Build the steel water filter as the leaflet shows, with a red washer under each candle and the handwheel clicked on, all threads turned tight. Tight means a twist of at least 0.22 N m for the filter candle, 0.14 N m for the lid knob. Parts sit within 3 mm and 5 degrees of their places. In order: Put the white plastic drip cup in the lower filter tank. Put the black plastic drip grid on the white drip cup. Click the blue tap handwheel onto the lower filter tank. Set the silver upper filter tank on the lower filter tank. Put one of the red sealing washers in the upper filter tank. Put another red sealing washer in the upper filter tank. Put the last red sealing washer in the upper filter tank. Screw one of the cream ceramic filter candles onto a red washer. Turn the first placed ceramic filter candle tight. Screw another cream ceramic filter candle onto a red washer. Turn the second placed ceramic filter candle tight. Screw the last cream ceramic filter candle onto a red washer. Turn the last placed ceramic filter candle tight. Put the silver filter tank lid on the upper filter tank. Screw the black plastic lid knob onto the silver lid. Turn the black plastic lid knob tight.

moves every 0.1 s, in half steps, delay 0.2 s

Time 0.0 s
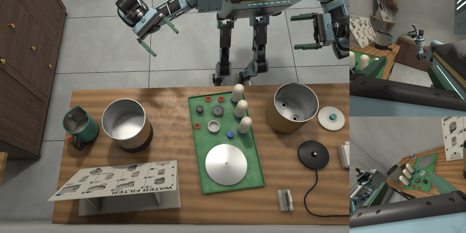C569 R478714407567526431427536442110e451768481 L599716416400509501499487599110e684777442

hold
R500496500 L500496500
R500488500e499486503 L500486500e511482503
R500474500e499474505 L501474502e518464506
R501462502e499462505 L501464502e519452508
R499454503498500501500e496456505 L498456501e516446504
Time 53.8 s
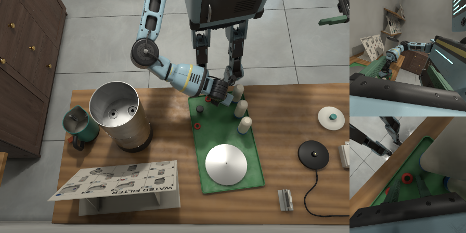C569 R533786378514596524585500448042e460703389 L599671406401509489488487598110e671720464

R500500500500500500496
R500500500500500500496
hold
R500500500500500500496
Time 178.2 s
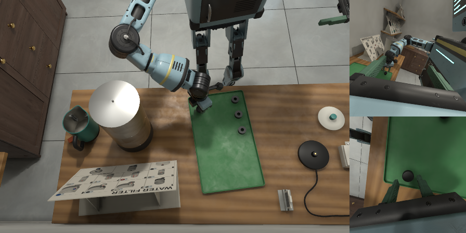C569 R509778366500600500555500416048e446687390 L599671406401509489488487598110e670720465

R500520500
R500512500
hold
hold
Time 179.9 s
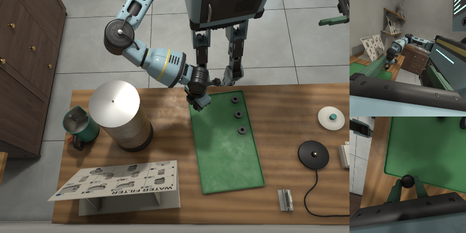C569 R504767364498600492562495422033e440681392 L599671406401509489488487598110e670720465

R443388471483476515500e458444535
R442392470485476514500e459454536
R443390467488478512500e463456539
R442392465493480511500
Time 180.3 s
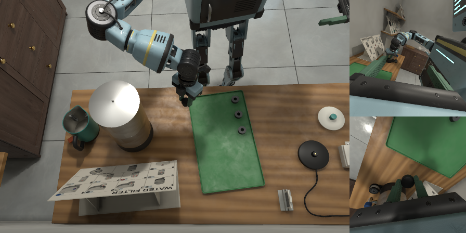C569 R492742358491597478576492435033e430667399 L599671406401509489488487598110e670720465

R441392461495482510500
R440400459499482510500
R437400458501484509500
R429406459505484504500
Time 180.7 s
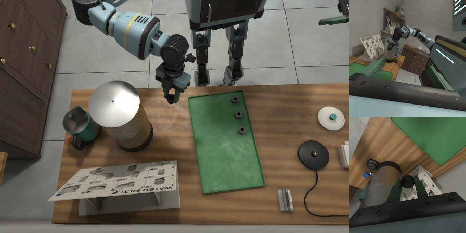C569 R480719351488595470585495448033e422659408 L599671406401509489487487598110e670720465

R419416462510484501500
R404434469518484499500
R392452476523486495500e493490511
R388474485528486492500e495496508
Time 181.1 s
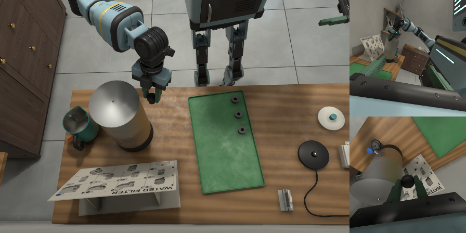C569 R465698342489596473591499459033e419656413 L599671406401509489488487598110e670720465

R391492493532488490500e502502499
R413502499525492492500e507500491
R440506501517494494500
R471502501
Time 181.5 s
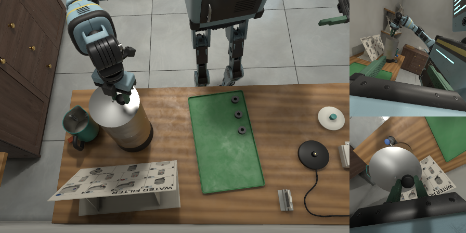C569 R441692339497600492595500469033e418655414 L599671406401509489487487598110e670720465

R493500500502500499500
R500500500
hold
hold
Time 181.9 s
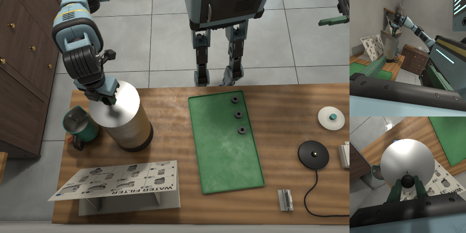C569 R433692340501600499596499471033e418655413 L599671406401509489487487598110e670720465

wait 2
R505506509
R510510517
R507508515
hold
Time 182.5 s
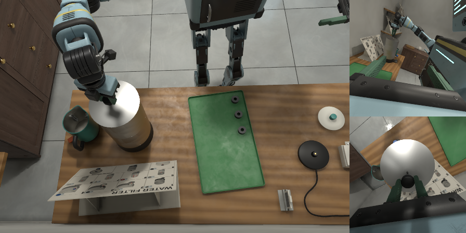C569 R433693340501600499596499471033e418655414 L599671406401509489488487598110e670720465

hold
R502500499
hold
hold
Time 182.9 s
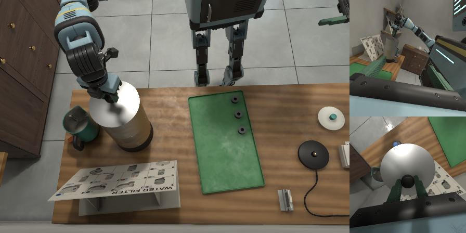C569 R434694342501600499596499471033e416656415 L599671406401509489488487598110e670720465

R500502500
R501506502
R501510502
R500510500
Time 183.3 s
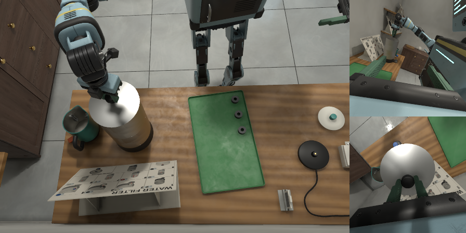C569 R434694342501600499596499471033e416656415 L599671406401509489488487598110e670720465

R500510500
R500510500
R500510500
R500514500
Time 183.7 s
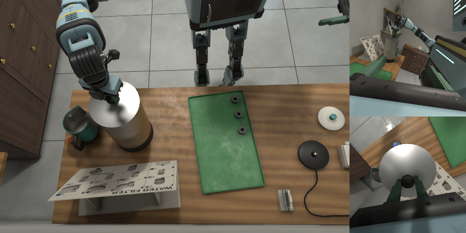C569 R434696342501600499596499471033e416657415 L599671406401509489488487598110e670720465

R500500500
hold
hold
hold
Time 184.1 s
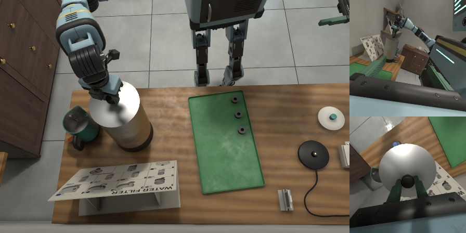C569 R434696342501600499596499471033e416657415 L599671406401509489488487598110e670720465

hold
hold
R500506500501518502500
R500510500501540502500
R500510500500570500500
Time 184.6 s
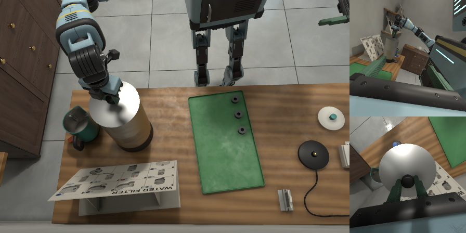C569 R434696342501600499596499471033e416657415 L599671406401509489488487598110e670720465

R500510500500598500500
R500510500500610500500
R500510500500614500500e499496503
R500510500500614500500e499494503
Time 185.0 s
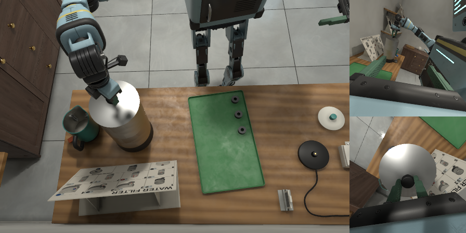C569 R434696342500600499571499429033e416657415 L599671406401509489488487598110e670720465

R500510500500614500500e499498503
R500510500500614500500e500500500
R500510500499614498500e498500504
R500510500498614501500
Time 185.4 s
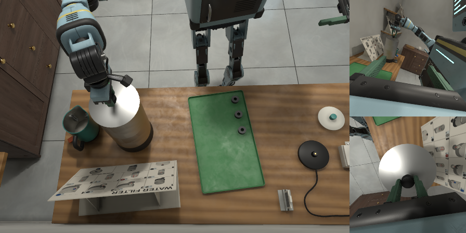C569 R434696342500600500495500400033e416656415 L599671406401509489488487598110e670720465

R500510500498614501500
R500510500498614501500
R500510500500614500500
R500510500500614500500e499496503
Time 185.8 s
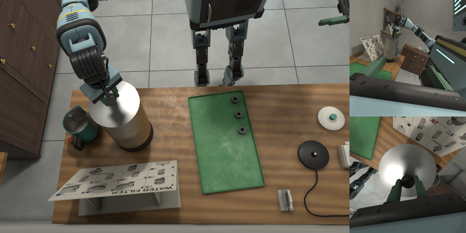C569 R434696342500600500422499437033e417656415 L599671406401509489488487598110e670720465

R500510500498612501500e499492505
R500510500498612501500
R500510500500614500500
R501510502500614500500
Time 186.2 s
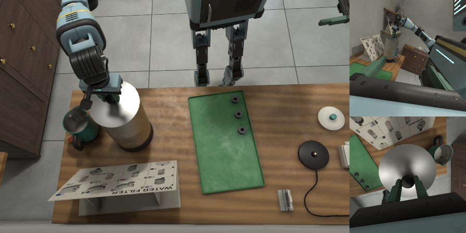C569 R434696342500600500401500515033e417655415 L599671406401509489488487598110e670720465

R501510502500614500500
R500510500500614500500
R500510500500614500500e499498503
R500510500500614500500e501492502
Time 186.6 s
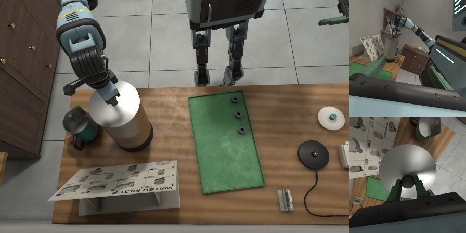C569 R434696342500600500445500584033e417655415 L599671406401509489488487598110e670720465

R500510500500614500500
R500510500499614498500
R500510500500610500500
R500510500500584500500
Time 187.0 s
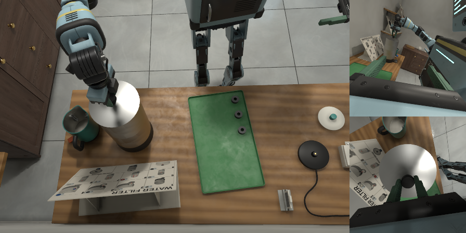C569 R434696342500600500515500599033e417654415 L599671406401509489488487598110e670720465

R500510500500556500500
R500506500500530500500
R500502500500510500511
R500500500
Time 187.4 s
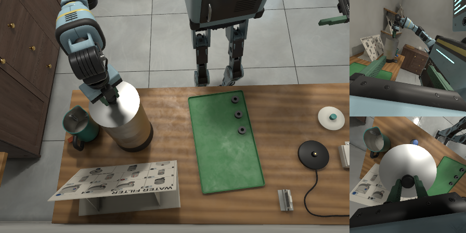C569 R434697342500600500575499567033e417654415 L599671406401509489488487598110e670720465

hold
hold
R500500500500496500500
R500502500500472500500
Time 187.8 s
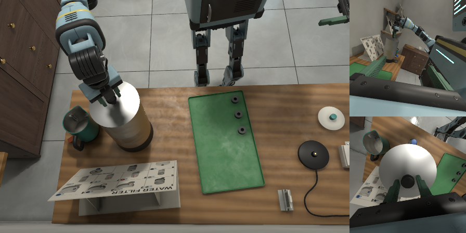C569 R434697342501600500580499560044e417654415 L599671406401509489488487598110e670720465

R500502500500444500500e500498500
R500502500500414500500
R500500500500394500500
R500502500503384501500
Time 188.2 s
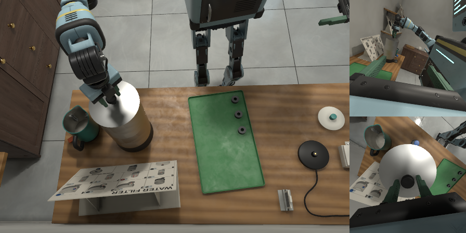C569 R434697342501600500571499571044e417654416 L599671406401509489487487598110e670720465

R500500500503382501500e503496498
R500500500500382500500
R500500500500382500500
R500502500502382499500
